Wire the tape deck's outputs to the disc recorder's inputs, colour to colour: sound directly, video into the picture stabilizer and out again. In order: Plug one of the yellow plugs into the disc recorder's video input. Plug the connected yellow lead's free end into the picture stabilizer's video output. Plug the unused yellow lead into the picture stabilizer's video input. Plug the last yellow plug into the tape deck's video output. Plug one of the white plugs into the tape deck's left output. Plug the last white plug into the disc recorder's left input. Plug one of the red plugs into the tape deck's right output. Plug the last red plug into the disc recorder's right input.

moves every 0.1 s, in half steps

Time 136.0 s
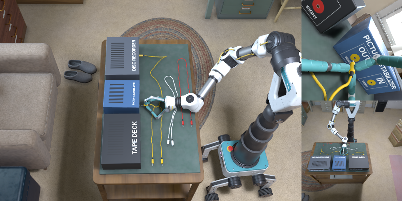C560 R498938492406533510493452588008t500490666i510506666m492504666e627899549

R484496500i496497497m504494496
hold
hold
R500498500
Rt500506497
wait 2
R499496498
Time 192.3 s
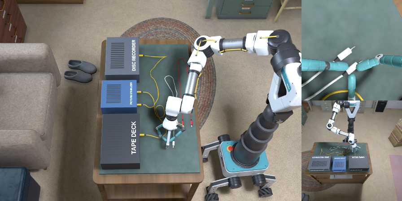C560 R534950435494593463408481466016t500486667i513509665m487507667e582863539

hold
Rt500499500
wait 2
Ri498498503
hold
Ri502501503m500500501
Rt500502499i499499502m503499499
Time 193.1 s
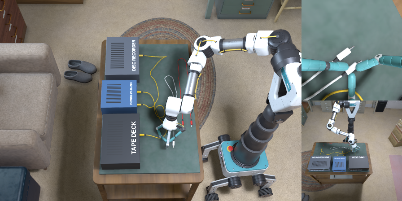C560 R534950434494593463408481466015t500486667i513508664m489506667e582863539

Rt500505497i496497500m506497497
Rt500507497i494495499m508495496
R504504499t500505498i495496500m506496497
R506486500t500503499i498498502m504497498
R505466497
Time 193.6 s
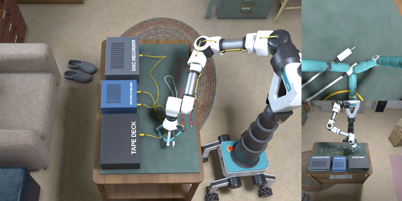C560 R535950434495593463408481466009t500489666i509505662m491507666e582863539

R503446497t500503499i500500503
R498434501500506500500i500500502m504496498
R495432505499512502500t500502500m503497499e494470521
R487440509498522501500
R477448515497534503500
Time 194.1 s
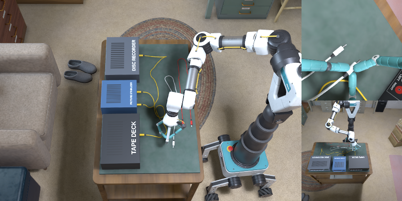C560 R533938435491593463406480473009t500489667i509505665m491507667e581858542

R468460518497548503500i501501501
R461464522496558505500m502497498
R456464525494566507500t500501499
R451462526494570509500
R449462526494572509500e510514503
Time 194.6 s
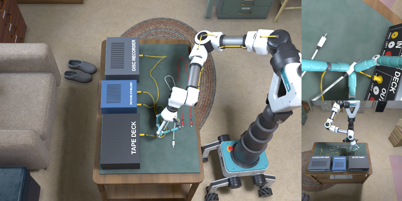C560 R523931441473591468404477515010t500488667i510506665m491507667e584860545

R450464524494572507500t500502499e504514493
R448462523494572507500i500499500m503498498e500512485
R450464524494572507500e498516477
R448462525495572509500e496514470
R448464523495572509500t500503499i498500500m503497498e494514463
